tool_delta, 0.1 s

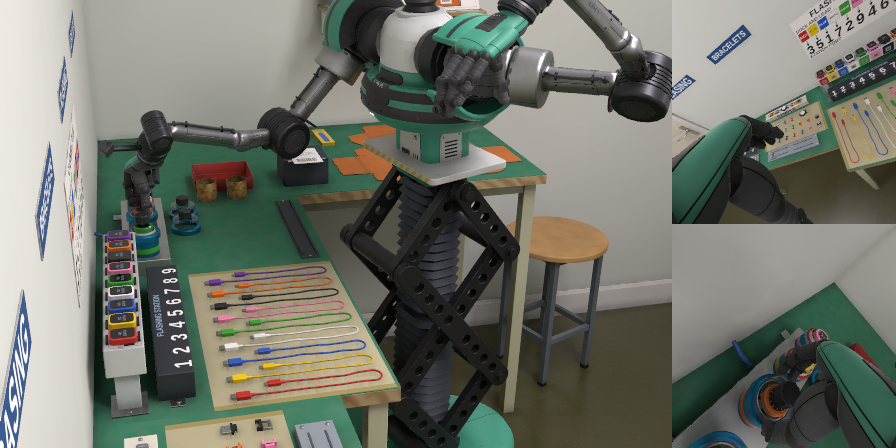R -422 728 1795, 1 100 0, -52 0 86, 56, tips 15 11 124, 24 81 125, 6 82 125, -10 41 57, -22 42 51. L 205 356 1292, 0 100 0, 88 0 48, 96, tips 15 12 123, 21 -106 124, 4 -106 125, -13 -107 122, -28 -104 102. Base. Camera 1634, 0 39 92, 100 0 0

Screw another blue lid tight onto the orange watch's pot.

R499500501499500445505t500497500i500503500m500504500r500500500l501499501 L500501500 B500500500
